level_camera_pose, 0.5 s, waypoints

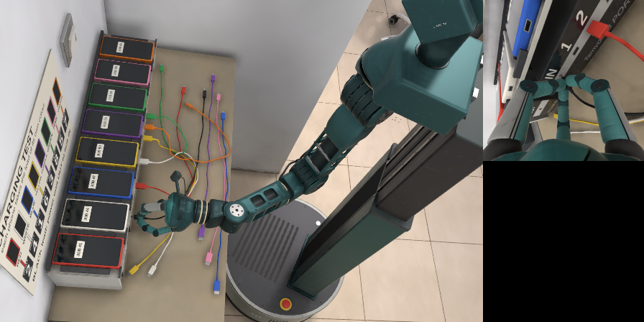R -69 1162 447, -84 54 5, 54 84 -3, 3, tips 0 -4 147, 11 6 151, -11 6 151. Base. Camera 1228, 15 87 47, 99 -17 0
R483791362416554505554584497003t500500500i500500500m500500500 B500500500

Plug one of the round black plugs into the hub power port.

R481791362416554503554584498000t500501499i486492492m513493492 B501500500
